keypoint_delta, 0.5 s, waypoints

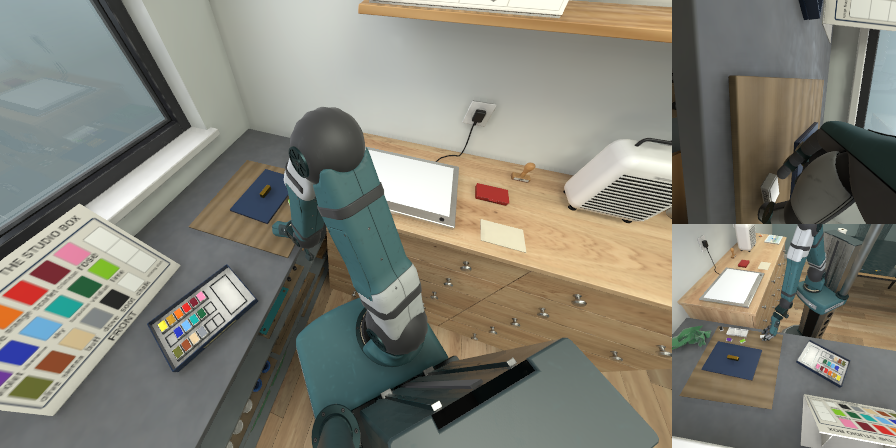R -170 685 486, 11 69 71, -99 7 8, 19, tips 15 23 125, 15 71 126, 7 43 74. Base. Camera 710, 0 81 59, 100 0 0

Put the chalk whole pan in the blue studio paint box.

R490455551523558383520557415t500496500i500504500m500500500
